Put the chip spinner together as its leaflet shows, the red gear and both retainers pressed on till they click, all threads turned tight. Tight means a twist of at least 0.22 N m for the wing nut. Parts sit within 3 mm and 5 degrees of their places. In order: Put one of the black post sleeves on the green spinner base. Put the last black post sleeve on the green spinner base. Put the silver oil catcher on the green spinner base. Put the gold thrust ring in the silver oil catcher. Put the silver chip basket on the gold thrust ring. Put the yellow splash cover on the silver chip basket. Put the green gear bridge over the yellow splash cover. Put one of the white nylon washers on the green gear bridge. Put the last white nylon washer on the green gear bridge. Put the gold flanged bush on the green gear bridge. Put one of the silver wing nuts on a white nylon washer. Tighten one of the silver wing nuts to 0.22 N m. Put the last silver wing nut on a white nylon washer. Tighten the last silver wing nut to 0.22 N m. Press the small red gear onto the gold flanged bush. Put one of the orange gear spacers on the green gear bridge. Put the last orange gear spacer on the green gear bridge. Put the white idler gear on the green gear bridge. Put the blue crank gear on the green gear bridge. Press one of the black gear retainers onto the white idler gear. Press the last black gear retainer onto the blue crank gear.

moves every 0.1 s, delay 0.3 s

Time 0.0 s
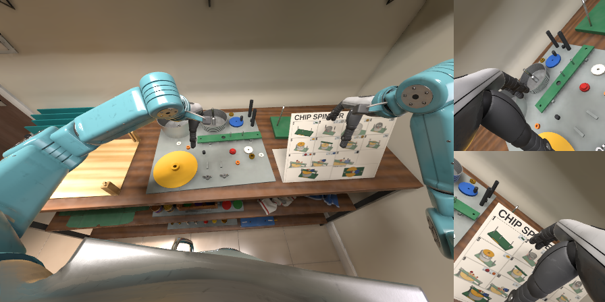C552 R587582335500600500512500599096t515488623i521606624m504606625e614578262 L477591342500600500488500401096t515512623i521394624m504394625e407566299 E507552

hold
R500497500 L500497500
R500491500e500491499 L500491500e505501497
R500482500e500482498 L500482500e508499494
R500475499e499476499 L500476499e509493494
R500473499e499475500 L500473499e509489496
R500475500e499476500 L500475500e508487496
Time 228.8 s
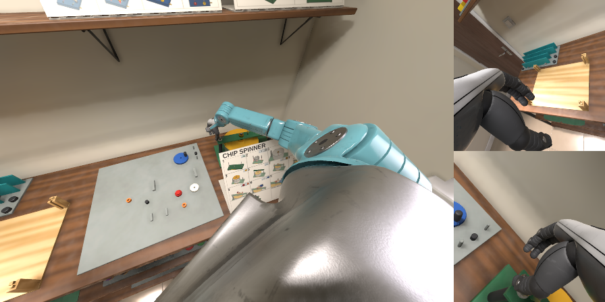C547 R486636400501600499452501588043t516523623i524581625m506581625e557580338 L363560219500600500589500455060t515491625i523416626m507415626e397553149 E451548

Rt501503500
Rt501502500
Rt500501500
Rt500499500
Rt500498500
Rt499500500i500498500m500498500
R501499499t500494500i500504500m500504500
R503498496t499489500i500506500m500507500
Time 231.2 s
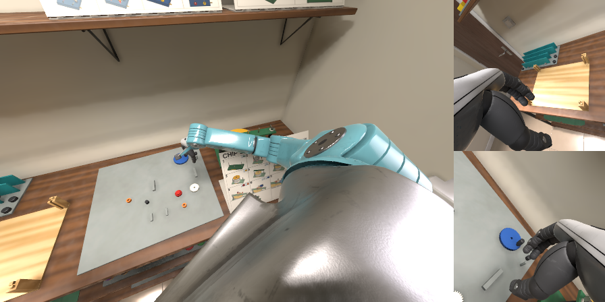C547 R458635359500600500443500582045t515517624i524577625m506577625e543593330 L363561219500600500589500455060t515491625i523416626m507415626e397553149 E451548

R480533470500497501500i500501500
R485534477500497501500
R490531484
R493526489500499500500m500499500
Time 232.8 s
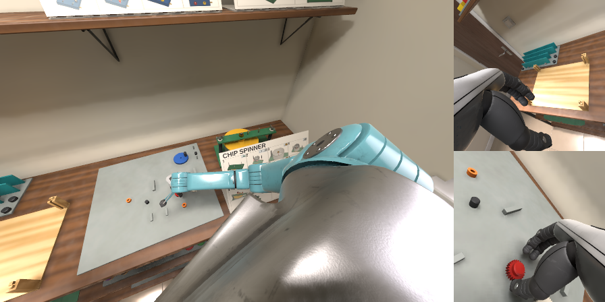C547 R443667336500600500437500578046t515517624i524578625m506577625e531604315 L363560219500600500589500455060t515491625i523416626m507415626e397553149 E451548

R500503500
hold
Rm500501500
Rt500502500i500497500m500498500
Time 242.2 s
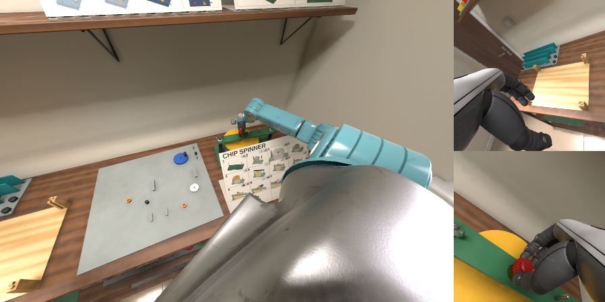C547 R522632406500600500485500599020t516526625i522562625m503560624e577578330 L363561219500600500589500455060t515491625i523416626m507415626e397553148 E451548

Rt500510498i499495499m501495499
Rt500499500i499501500m500501500
R500502500499500500500i499502500
Rt501499500i499502500m499502500
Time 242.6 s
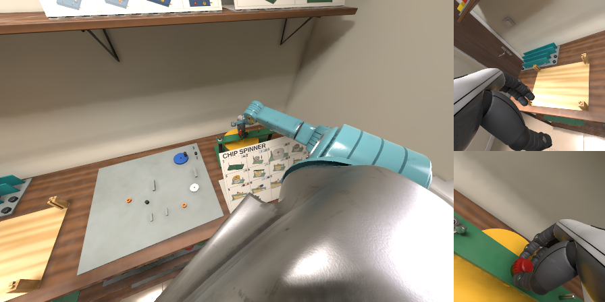C547 R522635406500600500485500599020t516526625i524562626m503560625e577580329 L363561219500600500589500455060t515491625i523416626m507415626e397553149 E451548

Rt501499500i499502500m499502500
Rt500498500i499502500m499502500
R500500500t500498499
Ri500501500
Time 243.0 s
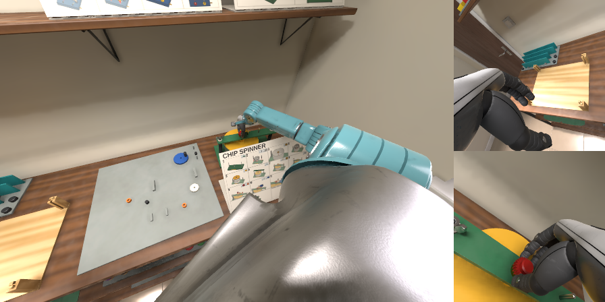C547 R522635406500600500485500599026t516523625i522565626m502562625e577580329 L363561219500600500589500455060t515491625i523416626m507415626e397553149 E451548

Rt500502500i501501500m502502500
Rt499504500m503502500
Ri502500499m503503500
Rt499503500m503502501
Rt499502500i501500500
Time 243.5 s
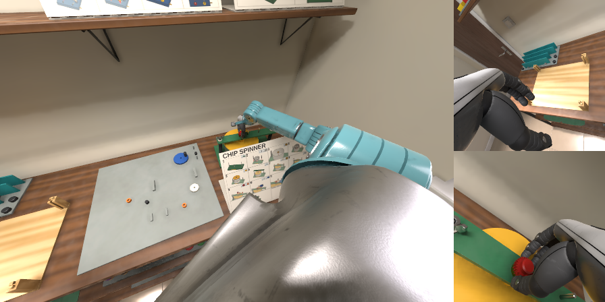C547 R522635406500600500485500599028t516522624i522567626m503564625e577580329 L363561219500600500589500455060t515491625i523416626m507415626e397553149 E451548

R500498500t499502500m501500500
R500488500t500502500e505491504
R497477498500499500500t500499500i500503500m500503500
R486474490500496500500t500497500i500505500m500505500
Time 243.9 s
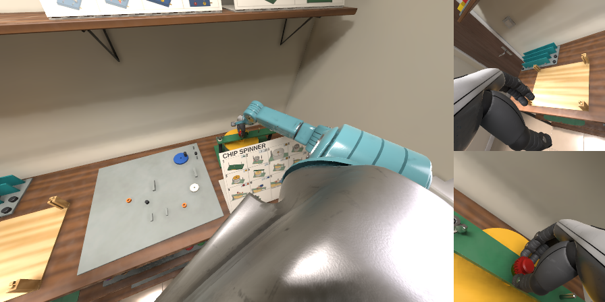C547 R522635406500600500485500599027t515525625i524567625m506567626e577580329 L363561219500600500589500455060t515491625i523416626m507415626e397553149 E451548

R472479480500493500500i500504500
R461487474500491500500
R456493471500490500500
R455497469499489500500
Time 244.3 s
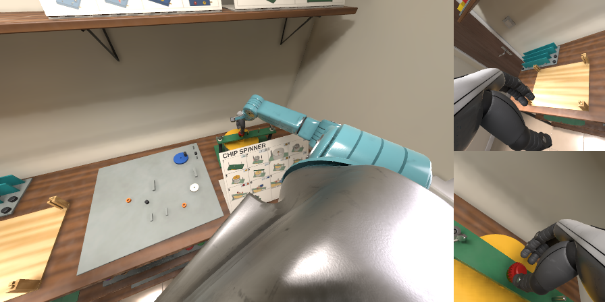C547 R518626403500600500481500598031t515524625i524570626m506570625e578576331 L363560219500600500589500455060t515491625i523416626m507415626e397553149 E451548

R455498468500489500500
R456498466500490500500
R458498464500490500500
R461497462500490500500
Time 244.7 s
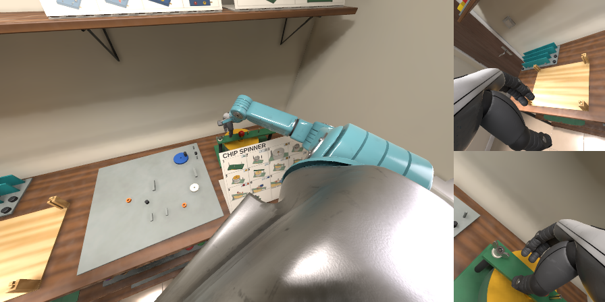C547 R500623391500600500467500594034t515522625i524571626m506572625e571581332 L363560219500600500589500455060t515491625i523416626m507415626e397553149 E451548

R463498460499489500500
R466498458499489501500
R468498456500490501500
R471498453500490500500
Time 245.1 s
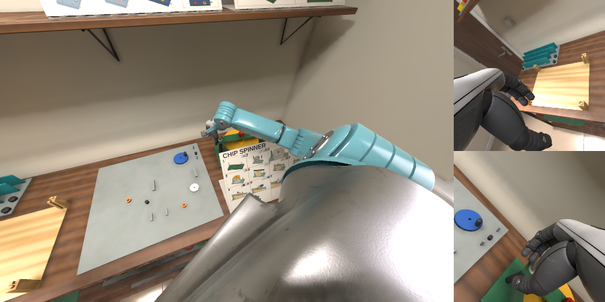C547 R483622375500600500454500589034t515522625i524571626m506572625e562586331 L363560219500600500589500455060t515491625i523416626m507415626e397553149 E451548

R474498452500490500500
R476498451499489500500e483509494
R478500450499489500500e482510493
R479504451500490500500e481512490
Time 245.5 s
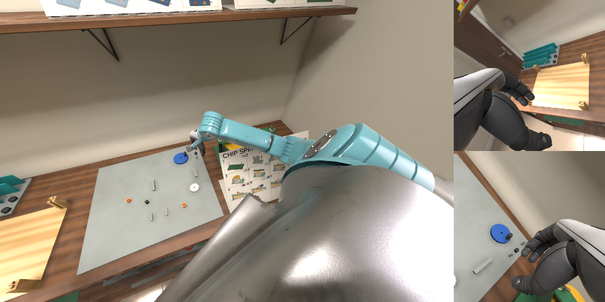C547 R470621357500600500441500581034t515522625i524571626m506572625e555592329 L363560219500600500589500455060t515491625i523416626m507415626e397553149 E451548

R479512453500490500500e482514487
R481524459499490500500
R484537467499490500500
R489546478500490500500
